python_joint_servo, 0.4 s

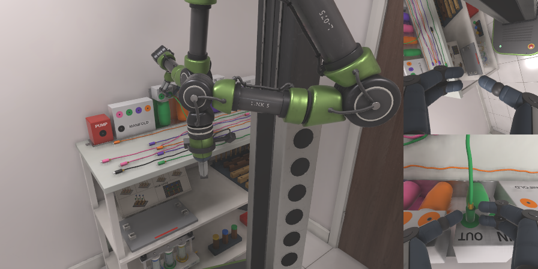R joints 75 4 102 -37 -84 -100, 147 -688 183, 10 -21 -97, 89 45 0, 22, tips 0 -20 129, 12 19 130, -12 19 130. L joints -21 -42 140 0 -100 -79, 171 91 208, -14 -62 -77, 11 76 -64, 21, tips 0 20 130, 12 -18 131, -12 -18 131. Torso joints 816. Base. Camera 322 772 591, -20 -89 -40, -97 24 -4
right.servo_j([1.301, 0.064, 1.774, -0.644, -1.473, -1.741])
right.gripper.move(0.022)
right.move_thumb(0.000, -0.020, 0.129)
right.move_index(0.012, 0.019, 0.130)
right.move_middle(-0.012, 0.019, 0.130)
left.servo_j([-0.369, -0.734, 2.446, 0.001, -1.747, -1.372])
left.gripper.move(0.021)
left.move_thumb(0.000, 0.020, 0.130)
left.move_index(0.012, -0.018, 0.131)
left.move_middle(-0.012, -0.018, 0.131)
torso.move(0.816)
base.move(0.000, 0.000, 0.000)

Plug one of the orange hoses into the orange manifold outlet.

right.servo_j([1.172, 0.007, 1.877, -0.675, -1.579, -1.668])
right.move_index(0.012, 0.020, 0.130)
right.move_middle(-0.012, 0.018, 0.131)
